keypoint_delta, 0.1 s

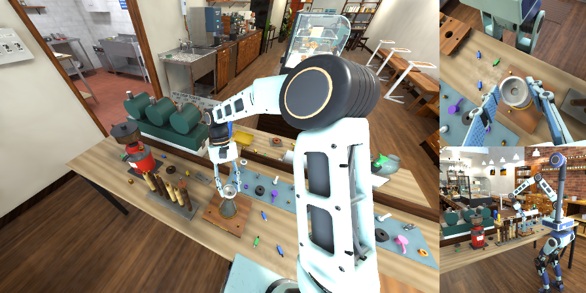R 39 520 301, 18 84 -51, -94 0 -34, 55. Base. Head 25 44. Camera 724, 0 69 72, 100 0 0

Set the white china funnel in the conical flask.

R500503498490500498510500504 B500500500
